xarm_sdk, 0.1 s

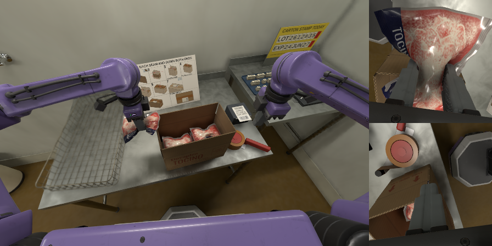R 403 -288 327, 0 0 -100, -100 0 0, 0. L 442 134 307, 1 0 -100, 99 13 1, 34. Base. Head -4 54. Camera 124 -5 732, 58 -4 -81, -7 -100 0
right.set_servo_cartesian([403.1, -288.3, 327.2, 179.8, -0.1, -89.9])
right.set_gripper_position(0)
left.set_servo_cartesian([441.7, 133.6, 307.5, 179.6, -0.1, 97.5])
left.set_gripper_position(307)
base.move(0.0, 0.0, 0.0)
head.move(-3.9, 54.1)

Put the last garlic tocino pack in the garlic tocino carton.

right.set_servo_cartesian([402.8, -288.2, 327.2, 179.8, 0.0, -89.9])
left.set_servo_cartesian([453.1, 48.3, 319.4, 179.4, -1.0, 99.0])
left.set_gripper_position(244)
